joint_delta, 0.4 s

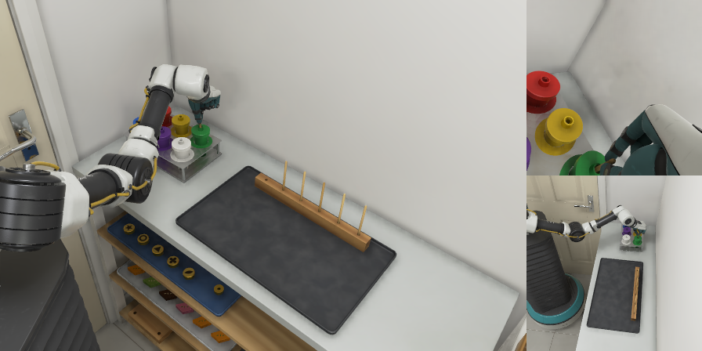R joints 51 3 57 3 -68 -1, 698 -262 992, 5 1 -100, 100 -2 5, 0, tips 16 38 124, 16 54 126, 6 45 63, -10 43 56, -22 41 51. Torso joints 416. Base. Camera -409 -551 1815, 74 6 -67, 13 -99 5

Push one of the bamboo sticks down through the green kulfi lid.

R497500499500503500503t501494500i500506500m500500500r500500500l500500500 B500500500
